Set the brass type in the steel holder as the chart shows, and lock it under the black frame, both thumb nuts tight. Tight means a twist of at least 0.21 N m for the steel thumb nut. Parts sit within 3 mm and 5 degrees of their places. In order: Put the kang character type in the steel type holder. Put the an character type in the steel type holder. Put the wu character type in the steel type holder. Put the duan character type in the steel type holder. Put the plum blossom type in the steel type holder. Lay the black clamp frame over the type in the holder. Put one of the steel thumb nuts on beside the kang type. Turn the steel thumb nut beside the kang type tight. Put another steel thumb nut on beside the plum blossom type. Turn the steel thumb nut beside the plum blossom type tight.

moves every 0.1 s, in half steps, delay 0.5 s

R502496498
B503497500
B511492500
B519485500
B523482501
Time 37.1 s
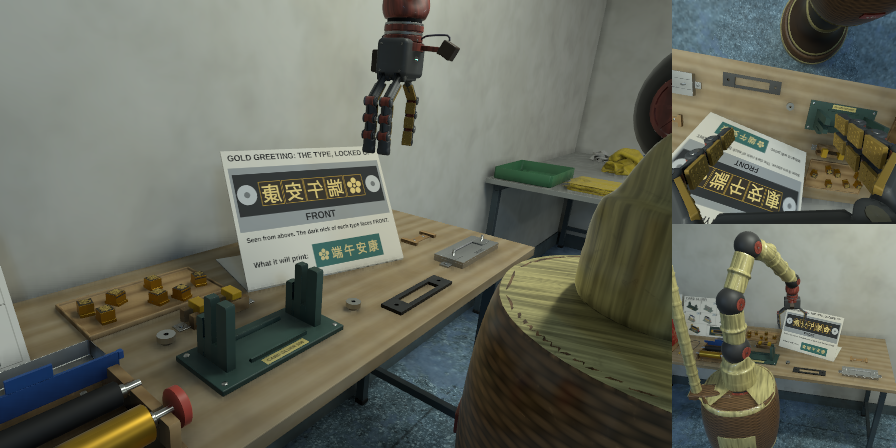C517 R526523448500600500451500413132e564392372

B520485501
R504498499 B511492500
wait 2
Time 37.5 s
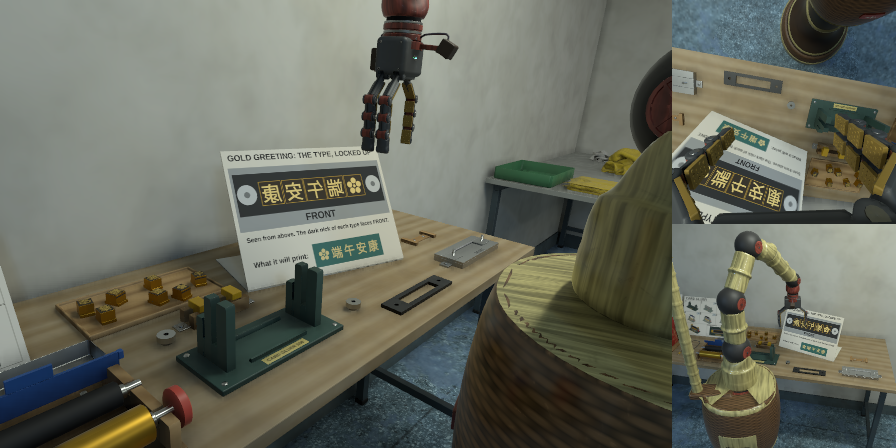C517 R524522452500600500451501413132e562392377

hold
hold
hold
R492498502500500500460
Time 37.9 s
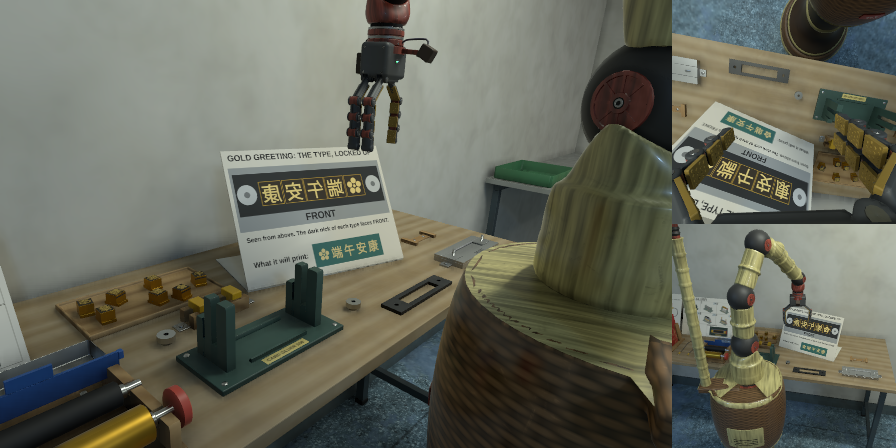C517 R520523461501600499451500413132e559392383

R485494495500502500460
R456494493500502500460
R423496494500504500500
R393498496500506500460
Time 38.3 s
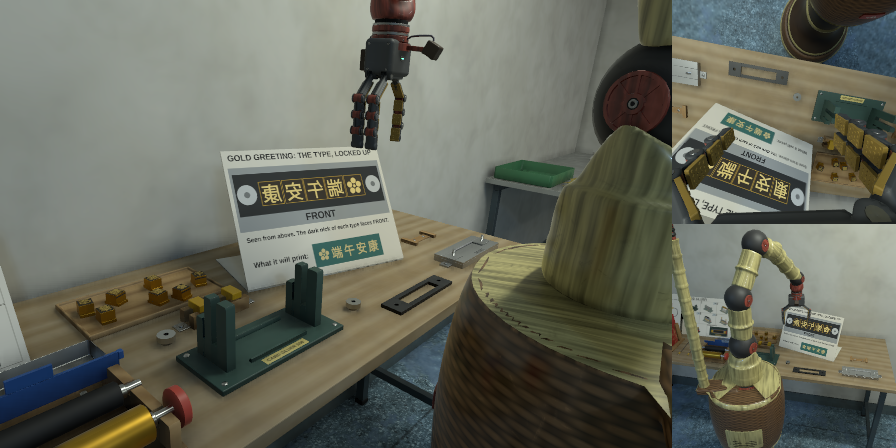C517 R521522459500600500451500413132e559392383

R377498497500506502460
R371498499500506502460
R371498497500508502460
R372500496500508502460
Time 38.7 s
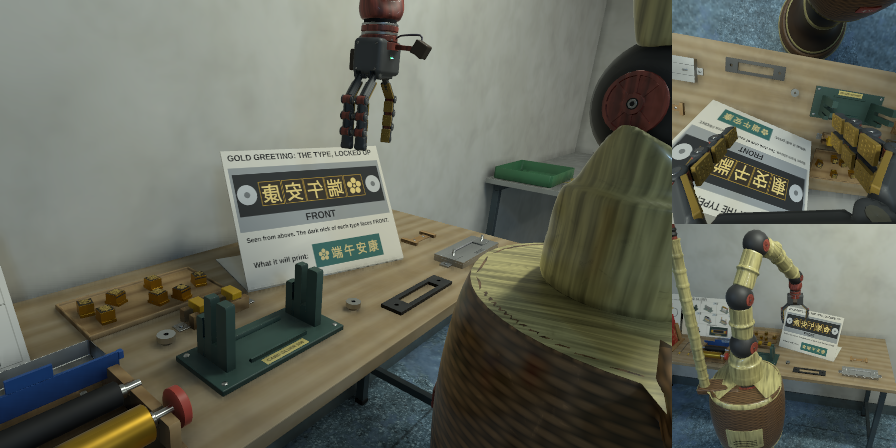C517 R515522459501600500450500414123e558393383

R371506497500506502460
R371526497500506502460
R371548497501508504500
R371568497499508504500
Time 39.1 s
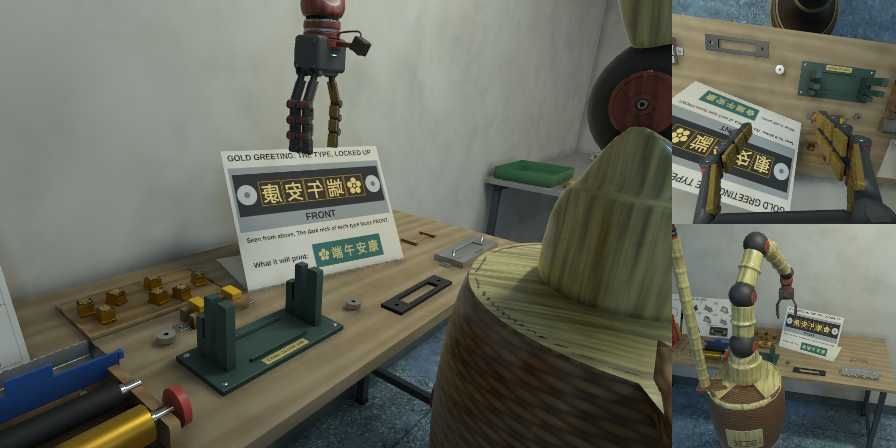C517 R489523459501600500445501416087e546397389

R371580499499508504500
R371586499500506502500
R371588499500506502500
R371586499501508504500
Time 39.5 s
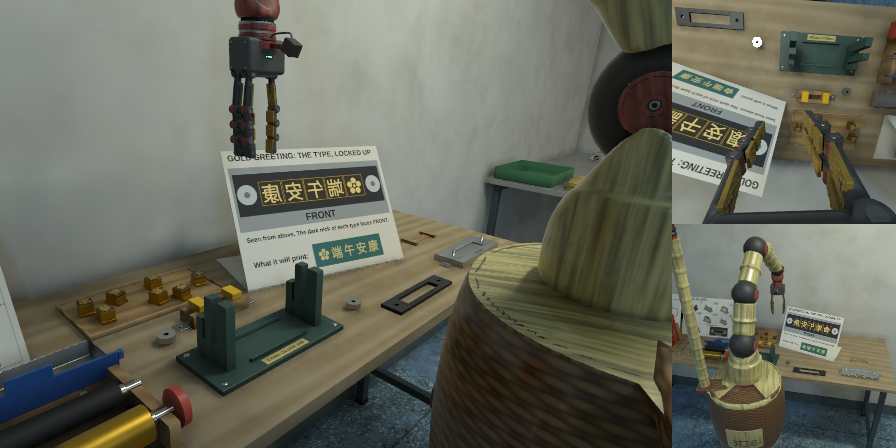C517 R459528459502600500440501420046e526407397

R375586498501508504500
R389576499503506504500
R408564499503504504500
R440540498501504506500
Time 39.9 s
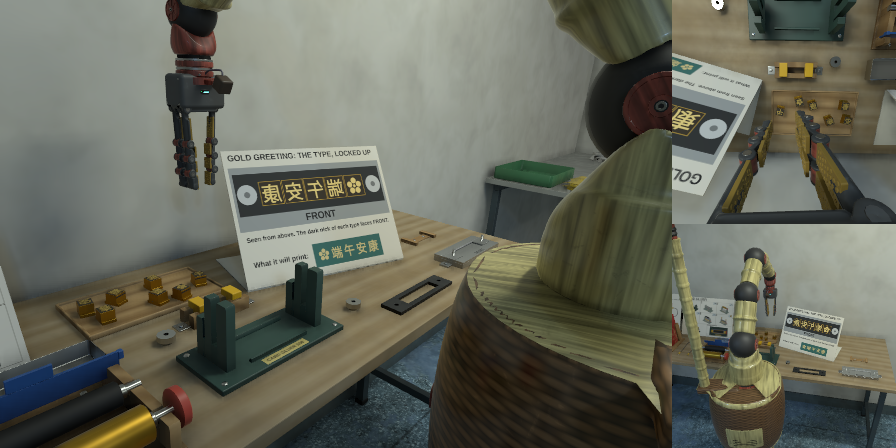C517 R431545459502600499437501423034e505426404

R471520500
R492502502
hold
hold
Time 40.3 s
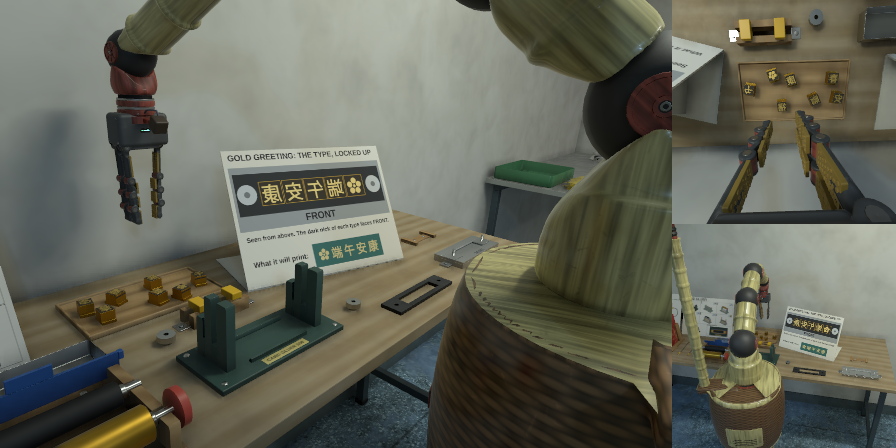C517 R410560459502600499433501426034e492445407

hold
R502498502500500500500
hold
R506496499500504500500
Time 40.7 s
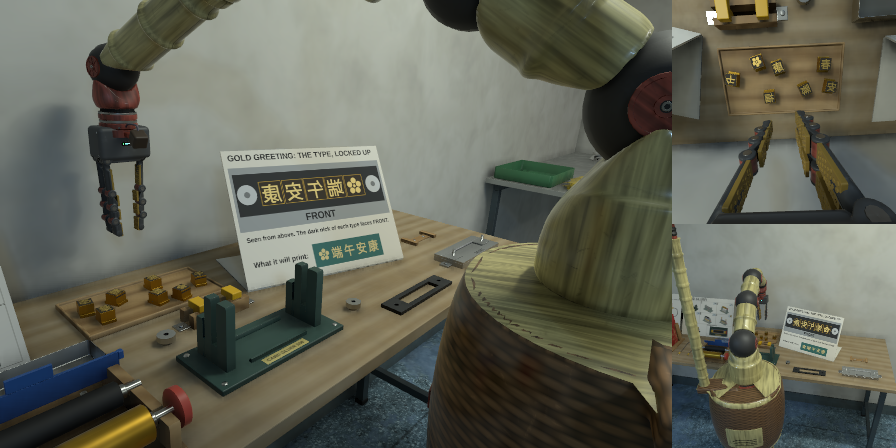C517 R403565459500600500432500426034e486454407

R509494496500510500500
R518496488500528500500
R528496480500552500500
R541504471500576500500
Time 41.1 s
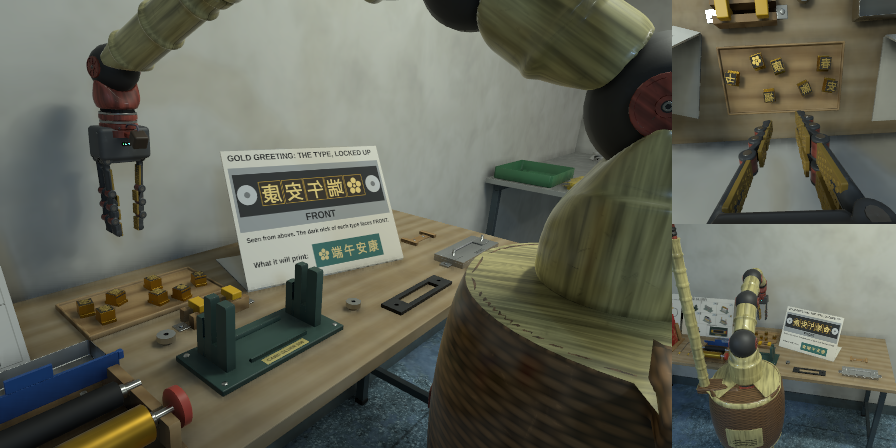C517 R403565459500600500432500426034e486454407

R548514467500594500500
R553538462500602498500
R553562462500602498500
R548576467500592500500
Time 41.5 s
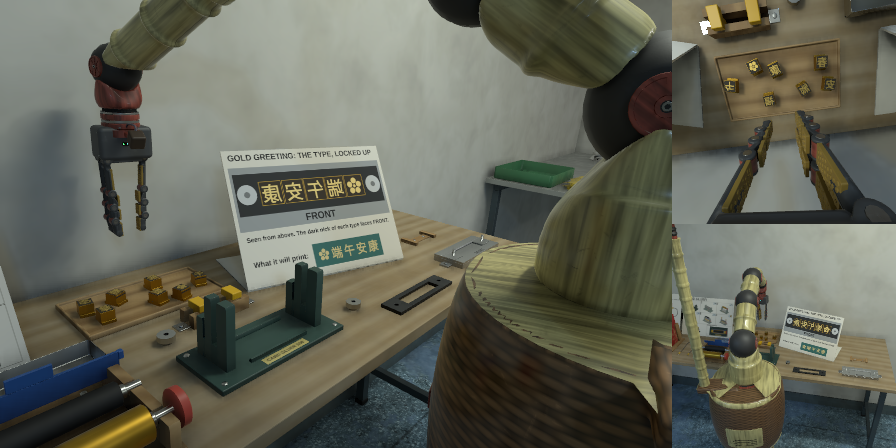C517 R405565457500600500423500437034e487452407

R537574474500574500500
R525556482500550500500
R514532491500524500500
R508512498500508500500
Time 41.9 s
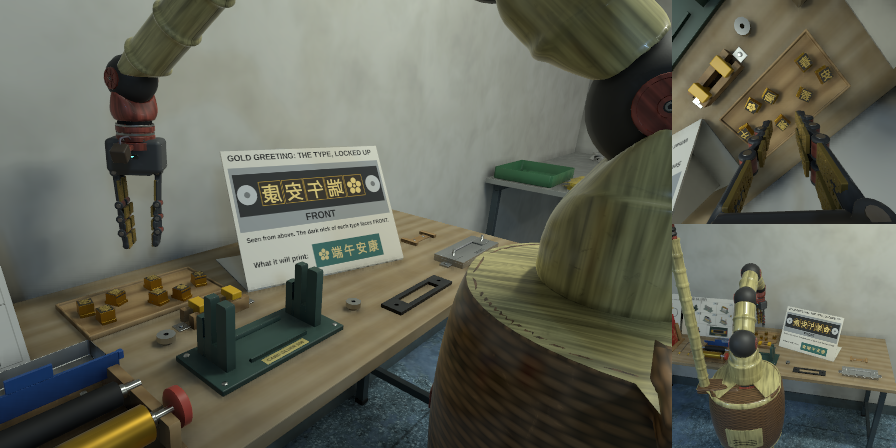C517 R416573449500600500400500507034e491445403

hold
hold
hold
hold
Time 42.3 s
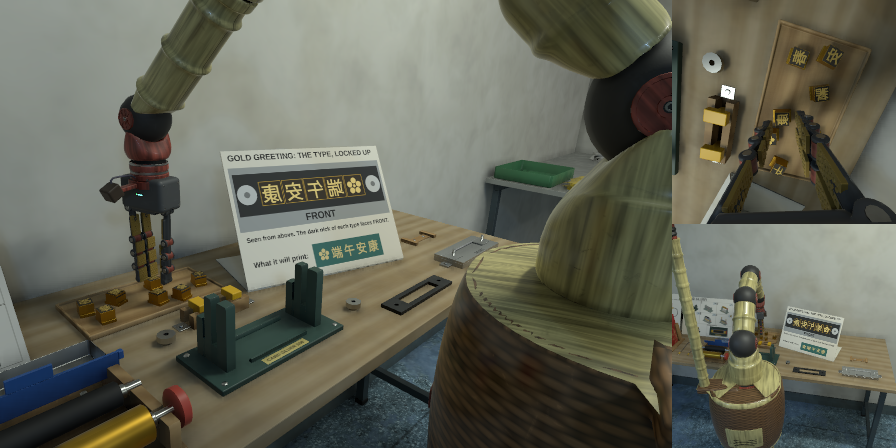C517 R421585445500600500410500543034e491447403

hold
R504494499
hold
hold
R504496501
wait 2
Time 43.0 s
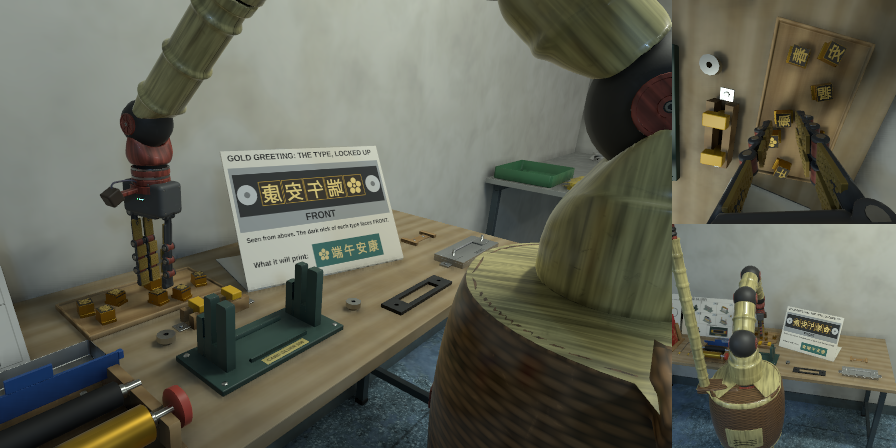C517 R421586445500600500410500544034e490448403

R502500498
R499506496
R499514496
R502518498
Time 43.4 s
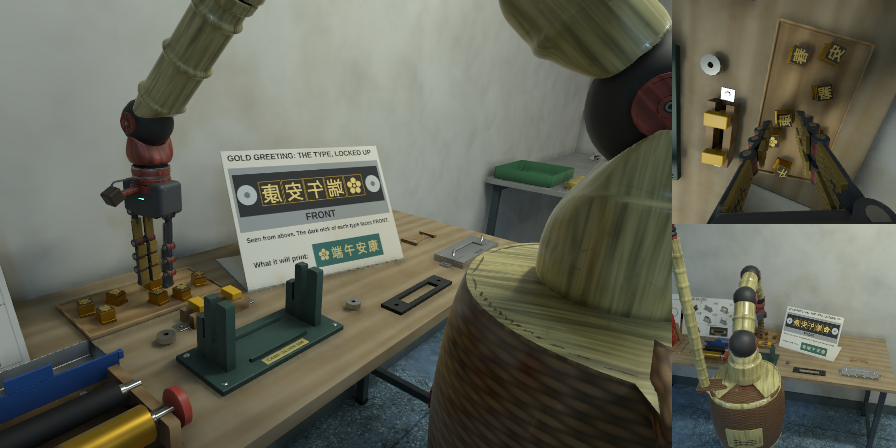C517 R421586445500600500410500544034e491448403

R504520499
R502516502
R502510502
hold
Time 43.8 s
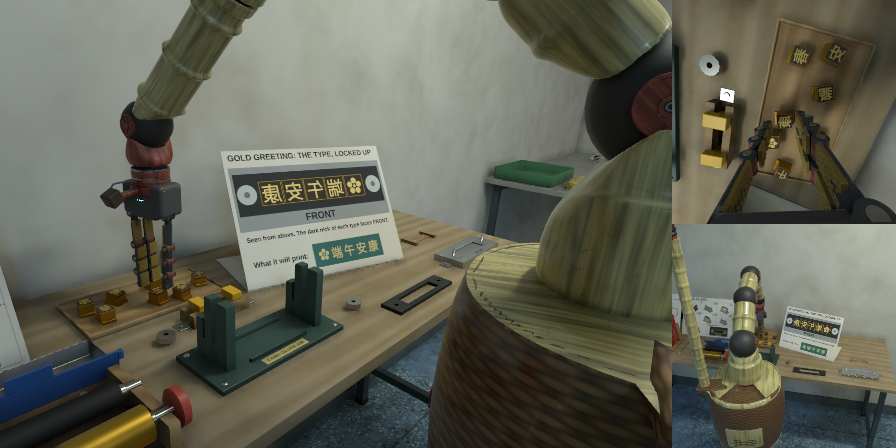C517 R421587445501600500410500544034e490449403

R504498499
R504498499500502500482
hold
hold
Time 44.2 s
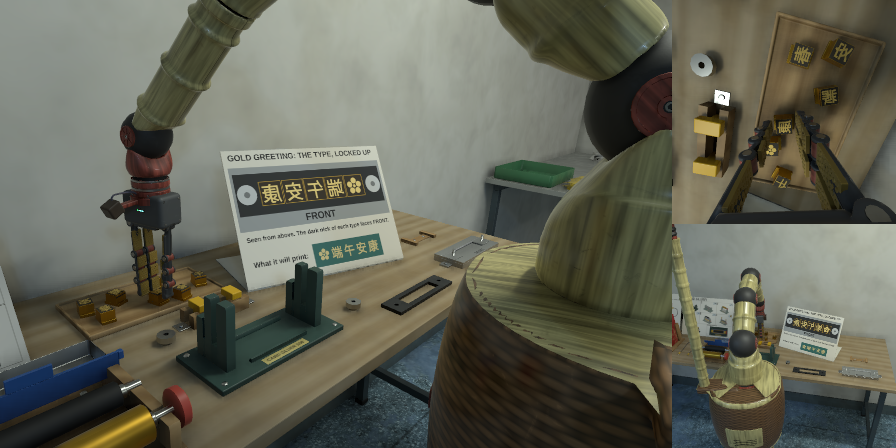C517 R421591445501600500410500544034e489451404

hold
hold
hold
hold
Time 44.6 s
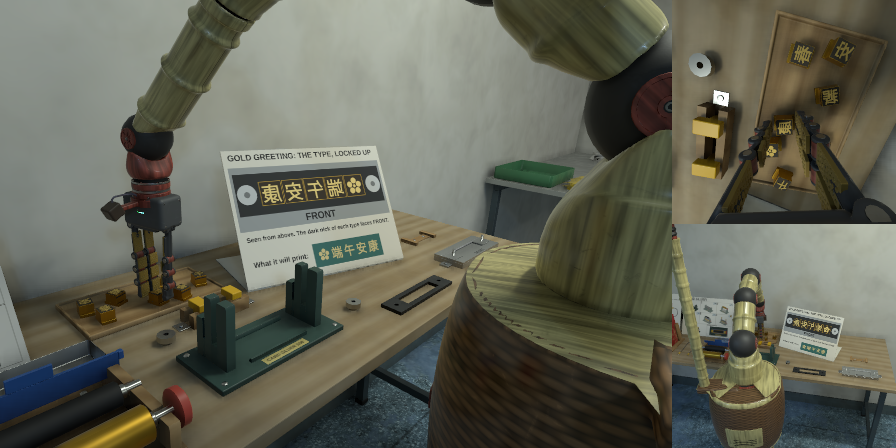C517 R421592445501600500411501545034e489452404

hold
hold
hold
R502496500500500502490
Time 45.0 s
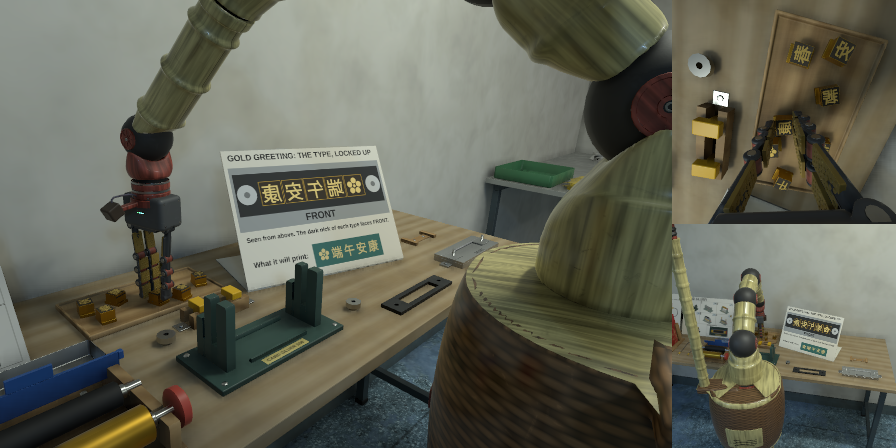C517 R421592445501600500411501545024e489452404

hold
hold
hold
hold
hold
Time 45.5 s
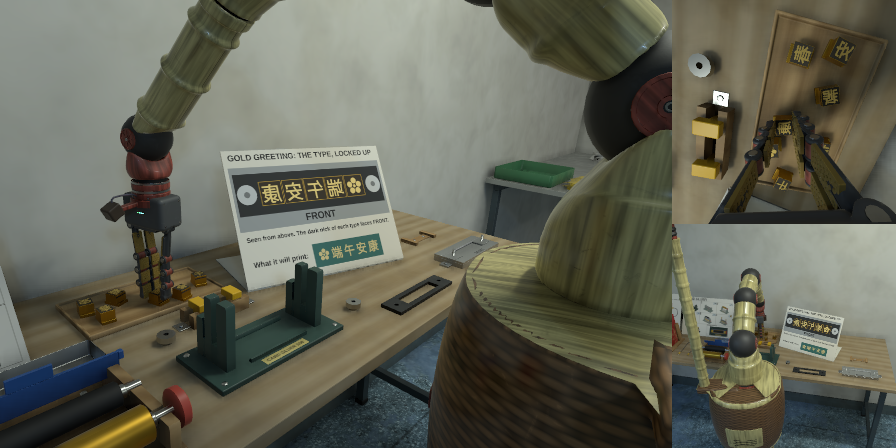C517 R421592445501600500411500545023e489452404

hold
R504482501500492500500
R509466502500484500500
R518442506500472500500
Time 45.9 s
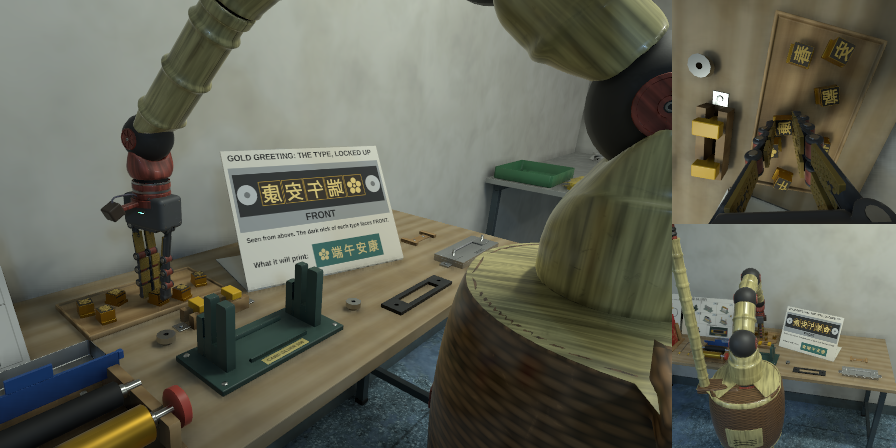C517 R421592445500600500411500545023e489452404

R535426511500460500500
R566424523500448500500
R595434535500442500500
R617450543498440498500
R626460545500442498500
